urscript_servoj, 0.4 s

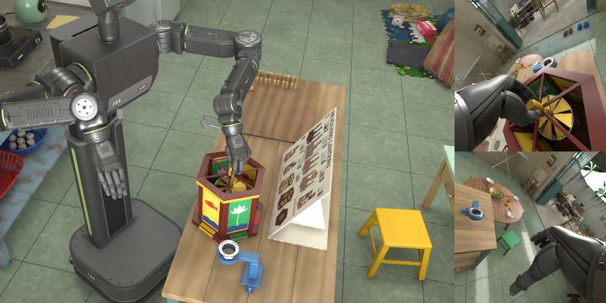R joints 168 76 -147 129 -100 81 -114, 432 -340 1199, 0 0 -100, 94 -34 -1, 81, tips 13 -10 103, 18 89 104, 3 90 105, -11 90 102, -24 88 86. L joints 95 29 -98 100 66 -59 55, 554 12 1061, -4 -1 -100, -90 43 3, 16, tips 13 -24 104, 20 -53 106, 5 -52 106, -9 -35 48, -18 -34 44. Torso joints 790. Base. Camera 1157 -877 2102, -43 61 -67, 79 62 6
servoj([2.9239, 1.3332, -2.5624, 2.2437, -1.7490, 1.4156, -1.9929]) # right
rq_move(0) # right
set_thumb([0.013, -0.010, 0.103]) # right
set_index([0.018, 0.089, 0.104]) # right
set_middle([0.003, 0.090, 0.105]) # right
set_ring([-0.011, 0.090, 0.102]) # right
set_little([-0.024, 0.088, 0.086]) # right
servoj([1.6577, 0.5003, -1.7097, 1.7447, 1.1483, -1.0353, 0.9535]) # left
rq_move(204) # left
set_thumb([0.013, -0.024, 0.104]) # left
set_index([0.020, -0.053, 0.106]) # left
set_middle([0.005, -0.052, 0.106]) # left
set_ring([-0.009, -0.035, 0.048]) # left
set_little([-0.018, -0.034, 0.044]) # left
set_torso([0.790])
set_base([0.000, 0.000, 0.0000])

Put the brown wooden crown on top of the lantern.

servoj([1.6409, 0.5013, -1.7167, 1.7448, 1.1264, -1.0241, 0.9609]) # left
rq_move(252) # left
set_thumb([0.014, -0.031, 0.102]) # left
set_index([0.019, -0.048, 0.104]) # left
set_middle([0.005, -0.050, 0.104]) # left
set_ring([-0.008, -0.035, 0.049]) # left
set_little([-0.018, -0.034, 0.045]) # left
set_base([0.000, 0.000, -0.0002])
